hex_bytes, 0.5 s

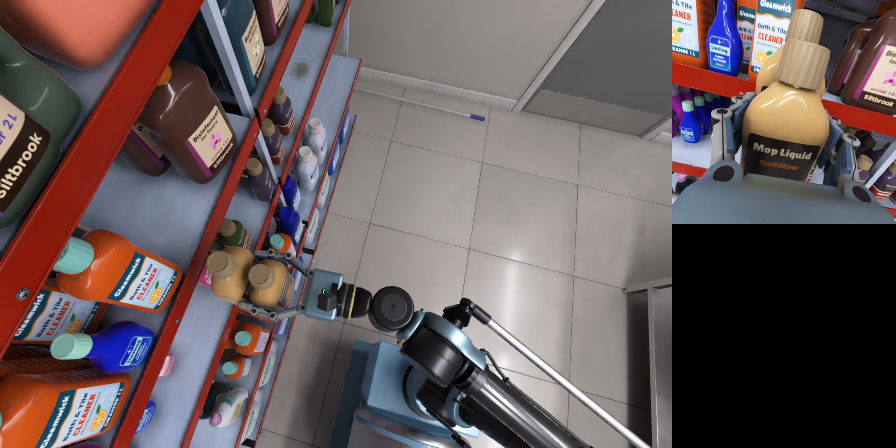R -149 640 117, -98 0 21, 21 0 98, 83. Camera 1959, 0 94 34, 100 0 0

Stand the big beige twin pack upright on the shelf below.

2FC54E84479180F7F97F4
